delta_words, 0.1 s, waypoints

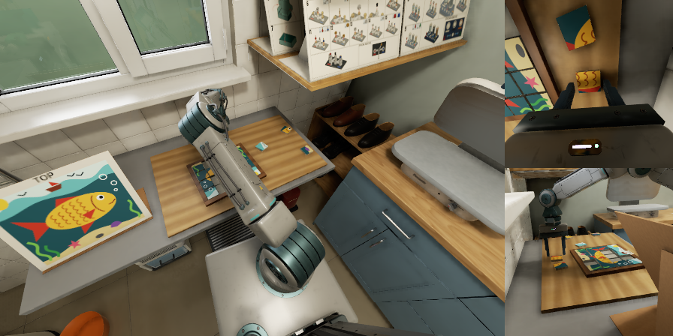R -158 653 710, 0 100 0, -44 0 90, 55. Camera 1536, 0 79 61, 100 0 0

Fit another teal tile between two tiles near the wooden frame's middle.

R down 10
